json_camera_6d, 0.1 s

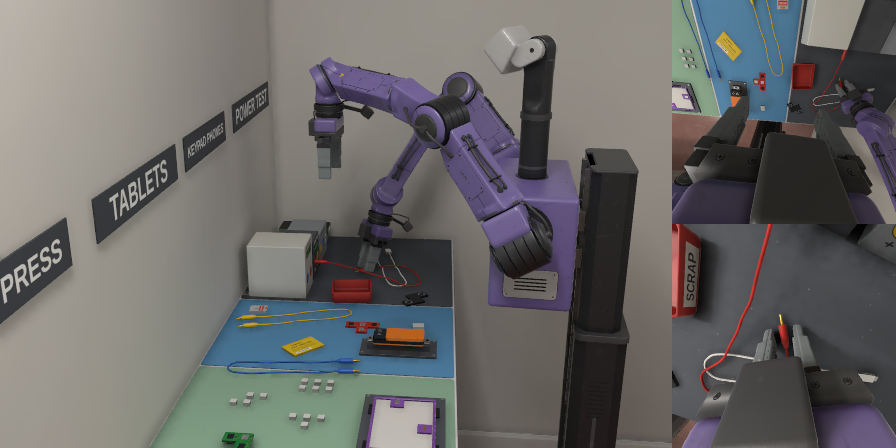R 84 115 2153, -26 95 18, -44 -28 86, 27. L -14 -131 1814, 2 95 32, 22 -31 92, 94. Base. Camera 814, -2 -95 -32
{"right": {"position": [0.084, 0.115, 2.153], "rotation": [-0.863, -0.145, -0.485, -0.435, -0.276, 0.857], "gripper": 0.027}, "left": {"position": [-0.014, -0.131, 1.814], "rotation": [-0.976, -0.054, 0.210, 0.216, -0.314, 0.924], "gripper": 0.094}, "base": [0.000, 0.000, 0.000]}

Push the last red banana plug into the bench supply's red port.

{"right": {"position": [0.084, 0.116, 2.154], "rotation": [-0.865, -0.147, -0.481, -0.431, -0.277, 0.859], "gripper": 0.027}, "left": {"position": [-0.014, -0.130, 1.814], "rotation": [-0.976, -0.054, 0.210, 0.216, -0.314, 0.924], "gripper": 0.094}, "base": [0.000, 0.000, 0.000]}
